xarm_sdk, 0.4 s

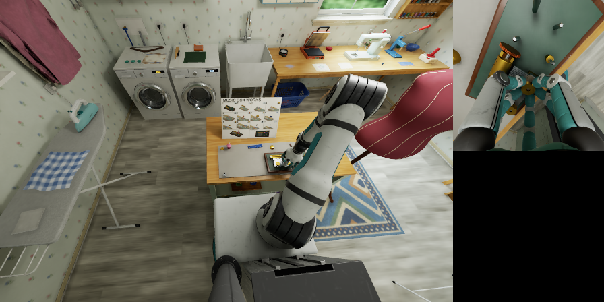R 427 -255 71, 0 -1 -100, -93 37 0, 23, tips 0 -20 145, 19 -2 146, 11 16 146, -9 17 146, -20 -5 147. Base. Camera 2 194 941, 53 -5 -84, -9 -100 1
arm.set_servo_cartesian([427.3, -254.6, 71.0, -179.9, -0.3, -111.5])
arm.set_gripper_position(123)
arm.move_thumb(0.0, -19.7, 145.5)
arm.move_index(19.1, -1.8, 146.3)
arm.move_middle(11.0, 15.6, 145.9)
arm.move_ring(-9.0, 17.2, 146.2)
arm.move_little(-19.6, -4.7, 146.8)
base.move(0.0, 0.0, 0.0)

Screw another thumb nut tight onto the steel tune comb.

arm.set_servo_cartesian([428.2, -254.7, 78.9, -179.9, -0.3, -111.4])
arm.set_gripper_position(155)
arm.move_thumb(0.0, -21.5, 145.4)
arm.move_index(21.0, -6.3, 146.3)
arm.move_middle(14.8, 15.5, 144.9)
arm.move_ring(-8.9, 21.3, 145.2)
arm.move_little(-23.5, -6.6, 146.9)
base.move(0.0, 0.1, 0.0)
